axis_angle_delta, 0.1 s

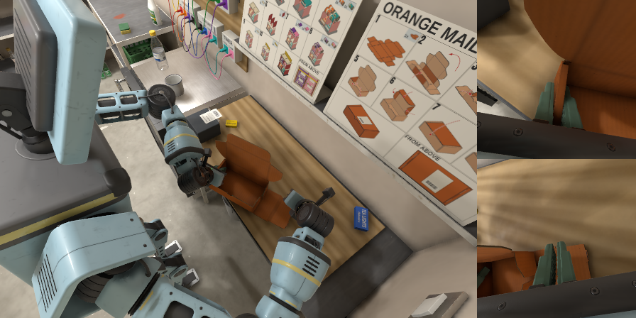R 551 -322 971, 39 53 -75, 35 -84 -41, 5. L 432 -41 921, 69 27 -68, 36 -93 -1, 9. Base. Camera 194 -477 1713, 34 45 -83, 79 -61 -1

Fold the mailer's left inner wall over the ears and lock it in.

right position: 1.0 -2.0 -0.9; rotation: 0.57 0.76 0.30 12.5; gripper: 0.2
left position: 0.1 0.0 -0.4; rotation: 0.29 -0.91 0.30 0.7; gripper: 0.8
base: 0.0 0.0 0.0
